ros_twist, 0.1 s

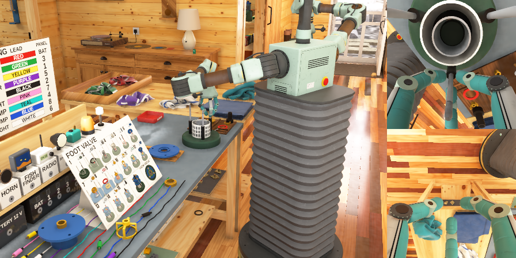R 372 -500 1170, 0 0 -100, 0 100 0, 30, tips 0 -23 146, 20 12 147, -20 12 147. L 394 231 921, -3 -2 -100, 87 49 -4, 18, tips 0 16 145, 14 -9 145, -16 -9 145. Base. Camera -1099 1510 1601, 73 -58 -36, -62 -78 -1

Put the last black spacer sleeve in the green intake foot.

right_twist: {linear: {x: 0.000, y: 0.000, z: 0.000}, angular: {x: 0.00, y: 0.00, z: 0.00}}
right_gripper: {position: 0.030}
right_thumb: {thumb_x: 0.000, thumb_y: 0.000, thumb_z: 0.000}
right_index: {index_x: 0.000, index_y: 0.000, index_z: 0.000}
right_middle: {middle_x: 0.000, middle_y: 0.000, middle_z: 0.000}
left_twist: {linear: {x: -0.004, y: 0.005, z: 0.155}, angular: {x: 0.00, y: 0.00, z: 0.00}}
left_gripper: {position: 0.051}
left_thumb: {thumb_x: 0.000, thumb_y: 0.092, thumb_z: 0.005}
left_index: {index_x: 0.074, index_y: -0.046, index_z: 0.004}
left_middle: {middle_x: -0.074, middle_y: -0.036, middle_z: 0.004}
cmd_vel: {linear: {x: 0.000, y: 0.000}, angular: {z: 0.00}}
